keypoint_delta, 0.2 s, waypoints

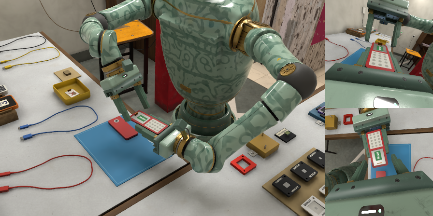R -56 577 753, 44 83 -35, -64 2 -77, 68. L -29 606 730, -78 0 63, 63 -2 78, 48. Base. Camera 717, 2 60 80, 100 -3 0

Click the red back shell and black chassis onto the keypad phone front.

R500488500499500501499499501 L500500500493500492506500508 B500500500
